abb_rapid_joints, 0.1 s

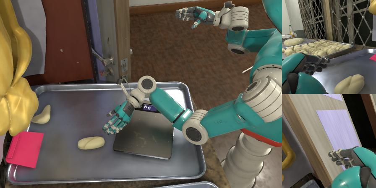R joints 50 25 -32 144 -163 77 -64, 340 -4 1154, 41 90 -12, 91 -40 13, 63, tips 10 -8 81, 14 69 82, 3 70 83, -8 70 80, -19 69 68. L joints 33 7 -6 82 116 93 -58, 411 312 936, 56 59 -59, 52 -80 -31, 63, tips 10 6 82, 14 -68 83, 3 -68 83, -8 -68 80, -19 -68 68. Torso joints 368. Camera 55 661 1586, 38 -57 -73, -83 -56 1
T_ROB_R: MoveAbsJ [49.8,25.2,-31.5,144.4,-163.0,77.5,-63.7], vmax, fine, tool0;
T_ROB_R: g_MoveTo 63.4;
T_ROB_R: Set_thumb [9.8,-7.6,81.3];
T_ROB_R: Set_index [13.9,69.4,82.1];
T_ROB_R: Set_middle [2.6,69.8,82.7];
T_ROB_R: Set_ring [-8.3,70.1,80.3];
T_ROB_R: Set_little [-18.6,68.6,67.6];
T_ROB_L: MoveAbsJ [33.4,7.4,-5.7,81.5,116.5,92.6,-58.0], vmax, fine, tool0;
T_ROB_L: g_MoveTo 63.4;
T_ROB_L: Set_thumb [9.7,5.8,81.5];
T_ROB_L: Set_index [14.0,-68.0,82.6];
T_ROB_L: Set_middle [2.6,-67.7,82.7];
T_ROB_L: Set_ring [-8.2,-68.2,80.3];
T_ROB_L: Set_little [-18.5,-67.6,68.2];
Set_torso [368.3];

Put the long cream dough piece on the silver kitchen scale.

T_ROB_L: MoveAbsJ [34.0,7.8,-5.2,80.0,116.8,91.9,-57.4], vmax, fine, tool0;
T_ROB_L: Set_thumb [10.0,6.6,81.9];
T_ROB_L: Set_index [13.9,-68.6,82.5];
T_ROB_L: Set_middle [2.6,-67.9,82.7];
T_ROB_L: Set_little [-18.5,-67.7,68.6];
